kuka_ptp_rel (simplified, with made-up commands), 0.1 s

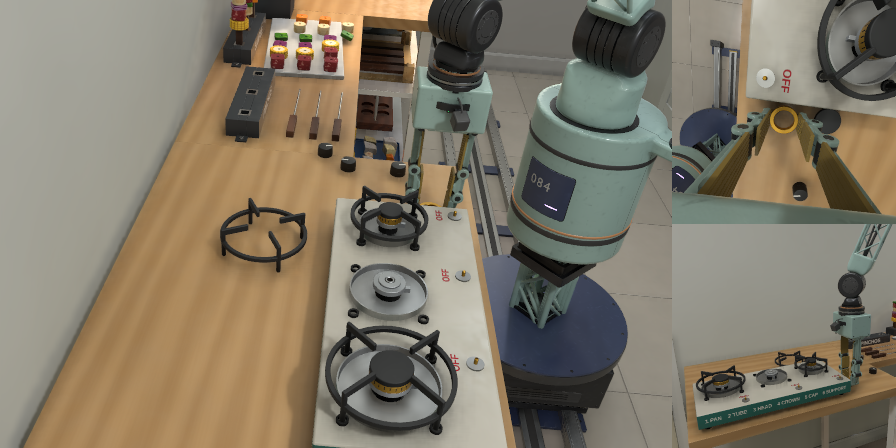R joints -4 27 131 0 23 -44, 583 38 43, 0 0 -100, 74 -67 0, 46. Torso joints 28. Base. Camera 1414 718 743, -54 -61 -59, -78 62 7

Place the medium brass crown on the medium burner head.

PTP_REL {A1 -0.10, A2 -1.56, A3 -1.11, A4 -0.01, A5 2.70, A6 0.11}
GRIP(38.6)
